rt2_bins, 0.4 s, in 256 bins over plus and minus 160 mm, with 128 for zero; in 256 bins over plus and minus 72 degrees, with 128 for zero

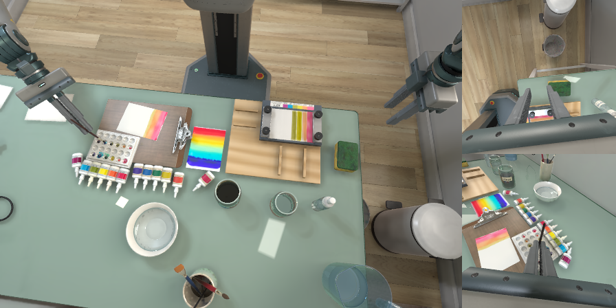R 618 -330 117, 48 49 -73, 71 -70 0, 5. L 496 543 178, 0 0 -100, 100 4 0, 40. Base. Camera 863 145 770, -31 -5 -95, -12 99 -1

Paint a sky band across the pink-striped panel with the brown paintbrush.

0 129 127 123 128 128 128 255 128 128 128 128 128 128 175 128 128 128
